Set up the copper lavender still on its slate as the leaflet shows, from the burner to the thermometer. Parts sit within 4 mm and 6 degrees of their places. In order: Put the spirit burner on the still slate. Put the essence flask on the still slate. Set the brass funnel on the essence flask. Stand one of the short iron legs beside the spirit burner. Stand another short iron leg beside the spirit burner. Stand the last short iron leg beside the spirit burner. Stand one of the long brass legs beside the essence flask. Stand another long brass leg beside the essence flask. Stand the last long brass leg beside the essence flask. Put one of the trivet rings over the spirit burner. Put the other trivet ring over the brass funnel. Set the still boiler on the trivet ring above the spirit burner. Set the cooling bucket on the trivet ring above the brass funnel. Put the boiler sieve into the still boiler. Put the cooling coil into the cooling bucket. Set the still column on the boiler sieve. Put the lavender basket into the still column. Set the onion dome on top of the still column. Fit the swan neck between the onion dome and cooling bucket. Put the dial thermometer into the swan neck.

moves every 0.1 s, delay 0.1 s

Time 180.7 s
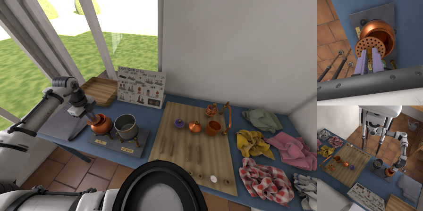C548 R409625341500600498528501596011e410574251

R504513513e500503512
R502512505e500504503
R500511501e500505500
R500509500
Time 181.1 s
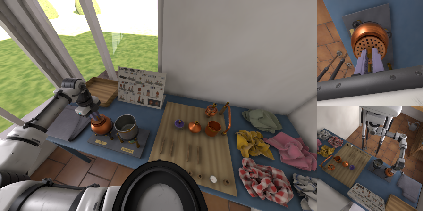C548 R410631345500600499527501596011e410576256

R500508500
R500508500
R500508500
R500508500
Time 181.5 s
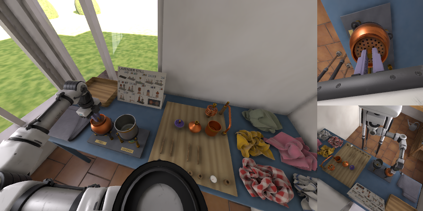C548 R410634345500600499527501596011e410578256

R500505500
hold
hold
R500501500500500500515
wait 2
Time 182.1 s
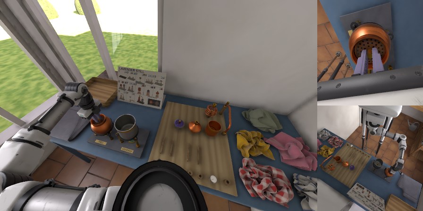C548 R410635345500600499527501596011e410579256

R500501500
hold
hold
R500495500
R501487500
